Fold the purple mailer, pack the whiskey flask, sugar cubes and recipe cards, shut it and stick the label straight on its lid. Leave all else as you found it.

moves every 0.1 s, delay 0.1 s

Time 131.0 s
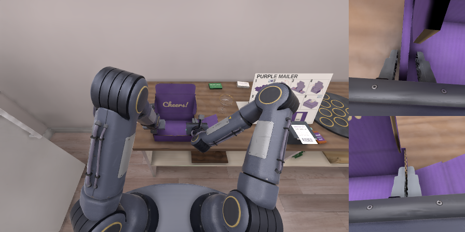C552 R529665372500547588600500499002e578577324 L474673363501591541600500499030e472549304 E500552

hold
hold
L499501499
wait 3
R500502499 L499499499499500500488
R500500499501500499522 L498498498498500500478
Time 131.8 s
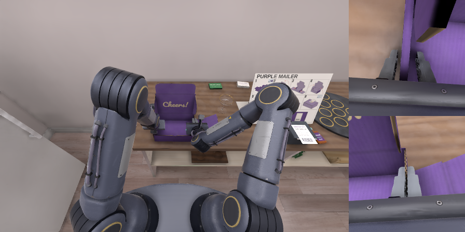C552 R529665372500547588600500499002e578577324 L473673363501592540600500499030e472549304 E500552

R500499500 L498498498498500500500
R500498500 L498498498498500500500
hold
hold
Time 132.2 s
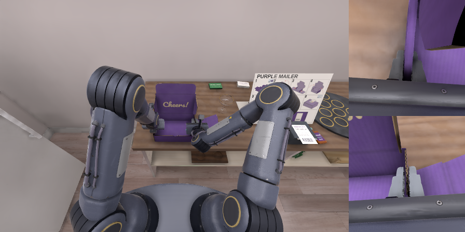C552 R529665372500547588600500500022e578576324 L473672362500593538600500499010e471549304 E500552

hold
R500499499 L500500499500499500497
R500494492498500500500 L500501499
R500488484495500500500 L499503499
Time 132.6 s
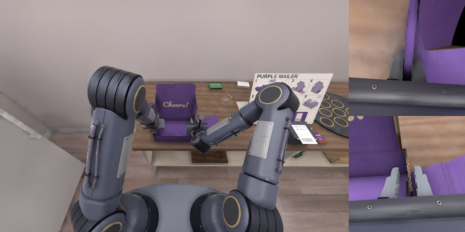C552 R529664371501548588600500500024e578575323 L473673362500593538600500499010e471549303 E500552

R502483480492500501500 L499504498
R504483479490500501496 L499505498
R510483479487501502500
R514482479485500503492
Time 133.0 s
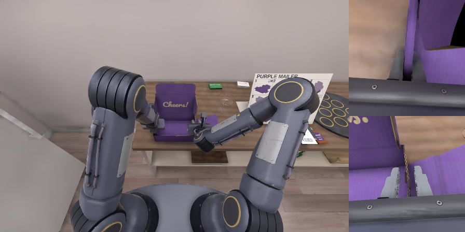C552 R531657363500560580600501499020e581562313 L473673363500592538600500499009e471549304 E500552

R520482481482500504500
R524485484481499504497
R525490491483499504500
R526495495484499504497
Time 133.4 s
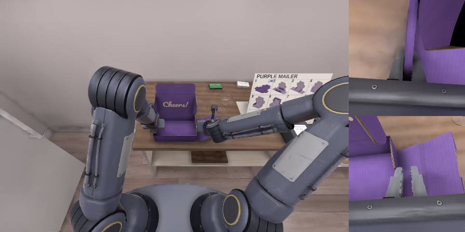C552 R541651357496577563600506499013e585546292 L473673363500592538600500499009e471549305 E500552

R526498500486499504500
R524498503488499504500
R524500504489499503500e515505493
R527502504487498502500e530515497
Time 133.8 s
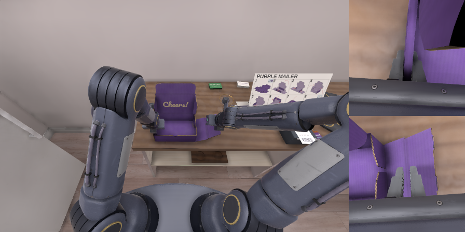C552 R551651358491587549599512498010e587543284 L473673363500592538600500499009e471549304 E500552

R531504503485498503497e536522499
R528507504486497504500
R524513504487497504500
R515525504491498502500
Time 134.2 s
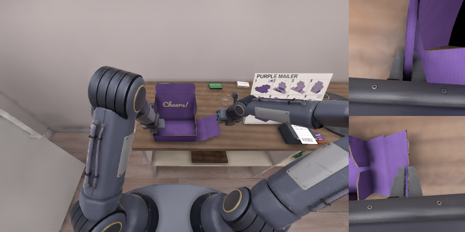C552 R563654360485594530599516499005e599553285 L473673363500592538600500499009e471549304 E500552

R509535504494499501500
R503527503
R500511501
hold
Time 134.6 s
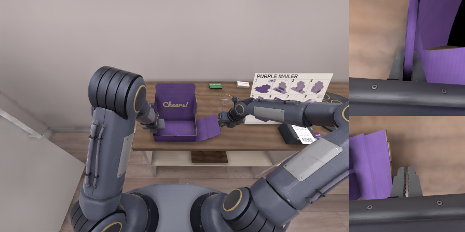C552 R565664361483595525598518499005e602559292 L473673363500592538600500499009e471549304 E500552

hold
hold
hold
R484485500501500503506
R470471501503500506522
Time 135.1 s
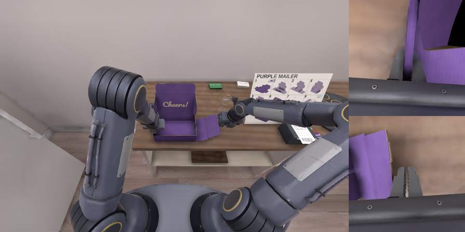C552 R564662361482595525598519499005e602559291 L473673363500592538600500499009e471549304 E500552

R464467501505501507500
R466473500506502507540
R468480499507502508531
R468486499508502508536
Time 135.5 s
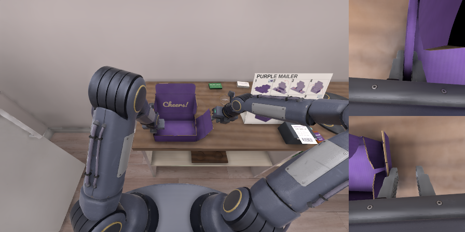C552 R550651362473590534596529499044e599553287 L473673363500592538600500499009e471549304 E500552

R471494499508503508500
R472500500508503509514
R470508500507502509500
R466514499505502508500
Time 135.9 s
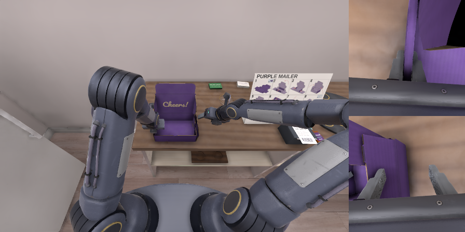C552 R538650363464582545591541499072e594551289 L473673363500592538600500500009e471549305 E500552

R466518498502501504500
R470518498
R479518498
R486520498498498499490
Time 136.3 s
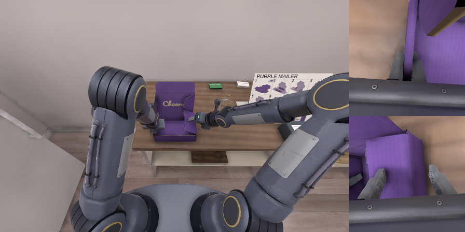C552 R527657362461579547590544499072e579548298 L473673363500592538600500500009e471549304 E500552

R491522499496498495500
R493521499495498489481
R494520499495498484500
R498519499496498481485
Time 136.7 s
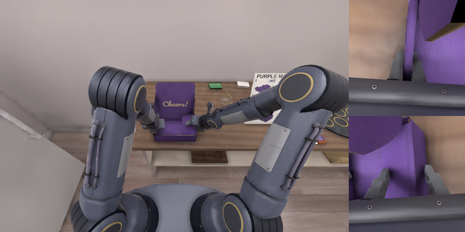C552 R524666362470586541594533499054e565548305 L473673363500592538600500500009e471549304 E500552

R500519499496499480500
R498518499497499481490
R501516499498499485500
R502512499499499489490
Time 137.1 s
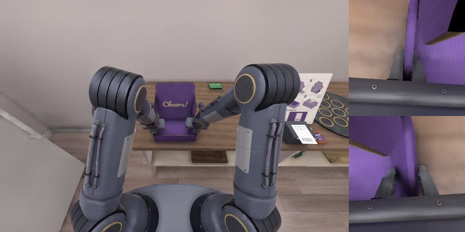C552 R526672362494593538600506499037e541548306 L473673363500592538600500500009e471549304 E500552

R506507499500500494490
R506503499500500497490
R508502499499500499490e507501503
R509500499499500499490e509500502
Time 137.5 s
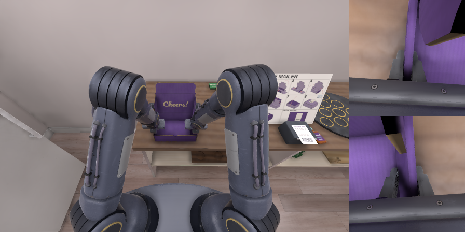C552 R528672362499593538600502499025e538548306 L473673363500592538600500500009e471549304 E500552

R507499499500500498490e504500501
R505499499500500497490
R503499499500500498490
R502499499500500498492
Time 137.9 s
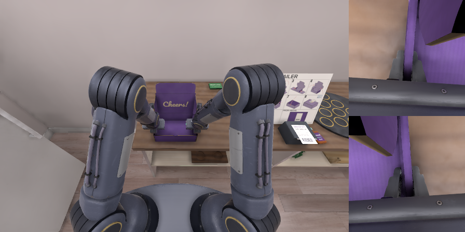C552 R529672362499593537600501499013e540548306 L473673363500592538600500500009e471549304 E500552

R501504499
R500509499500500499496
R500514499
R500517499
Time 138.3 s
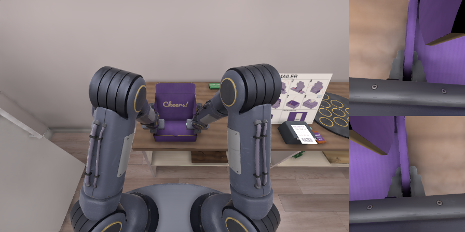C552 R529673362500592538600500499010e537548307 L473673363500592538600500500009e471549305 E500552

R500515499
R500511500499500500497
hold
R500507500
